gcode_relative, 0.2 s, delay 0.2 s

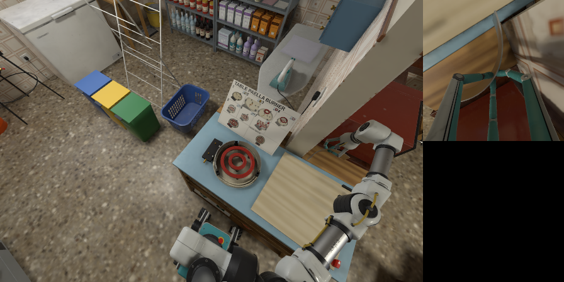R 805 -374 899, 17 7 -98, 90 39 18, 5, tips 0 -6 198, 10 5 200, -10 4 200. Base. Camera 111 23 1798, 41 23 -88, 47 -88 -1

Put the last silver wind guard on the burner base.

G91 G1 X-42.6 Y17.0 Z15.5 A-2.7 B0.5 C14.2 S0.0
